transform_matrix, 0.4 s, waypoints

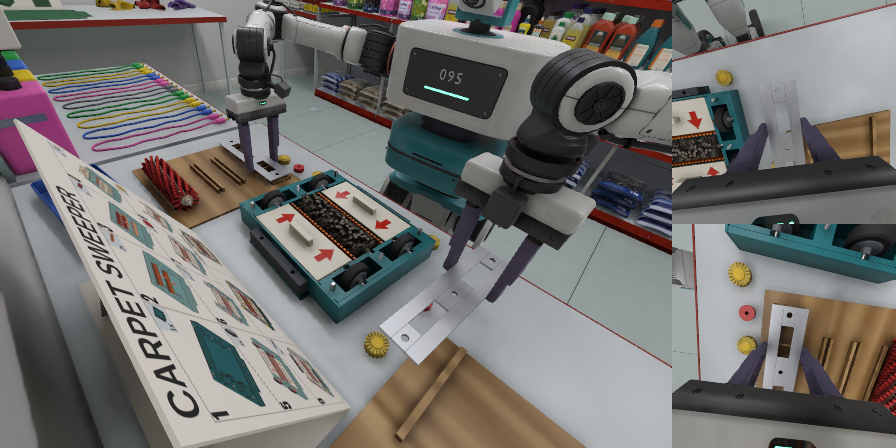R 386 -327 29, 0 1 -100, 99 -10 0, 61. L 452 228 98, 0 0 -100, 17 98 0, 61. Base. Camera 821 239 428, -62 -45 -65, -64 77 8
right matrix: 0.104 0.995 -0.001 0.386 0.995 -0.104 0.006 -0.327 0.006 -0.002 -1.000 0.029; gripper: 0.061
left matrix: -0.985 0.173 0.002 0.452 0.173 0.985 0.001 0.228 -0.001 0.002 -1.000 0.098; gripper: 0.061
base: 0.000 0.000 0.000

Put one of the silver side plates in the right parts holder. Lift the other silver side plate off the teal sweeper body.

right matrix: 0.104 0.995 -0.001 0.386 0.995 -0.104 0.006 -0.327 0.006 -0.001 -1.000 0.024; gripper: 0.074
left matrix: -0.985 0.172 0.002 0.453 0.172 0.985 0.003 0.232 -0.002 0.003 -1.000 0.099; gripper: 0.051
